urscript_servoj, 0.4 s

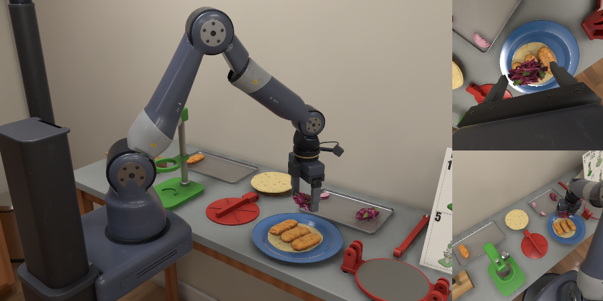R joints 38 38 90 0 51 -8, 414 -273 111, 0 0 -100, -49 -87 0, 91. Torso joints 587. Base. Camera -540 -811 690, 71 60 -37, 64 -77 -2
servoj([0.6579, 0.6652, 1.5767, 0.0015, 0.8937, -0.1478])
rq_move(44)
set_torso([0.587])
set_base([0.000, 0.000, 0.0000])

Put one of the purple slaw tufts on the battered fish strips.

servoj([0.7053, 0.7382, 1.6987, 0.0019, 0.7080, -0.4431])
rq_move(49)
